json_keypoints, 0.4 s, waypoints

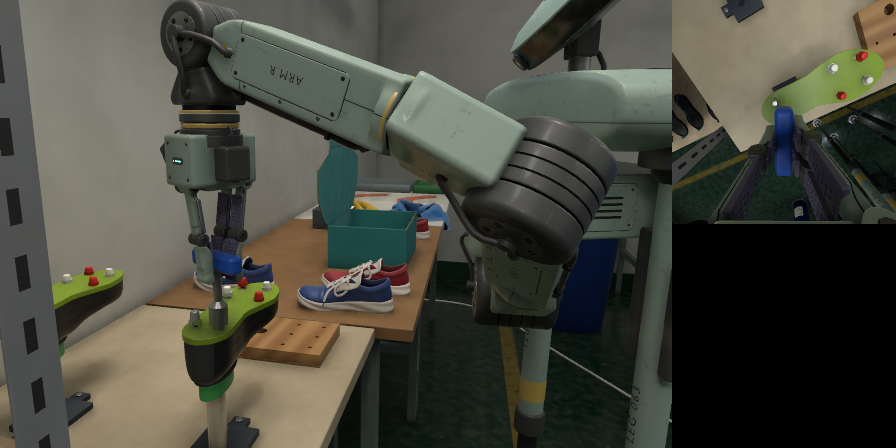R 633 98 252, 0 0 -100, -74 -67 0, 16. Camera 568 680 420, -12 -97 -21, -99 12 0
{"arm": {"points": [632.9, 97.8, 372.3, 646.9, 109.8, 252.4, 619.8, 85.4, 252.3]}}

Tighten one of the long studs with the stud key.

{"arm": {"points": [632.3, 97.9, 373.0, 632.1, 108.0, 253.0, 633.7, 87.8, 253.0]}}
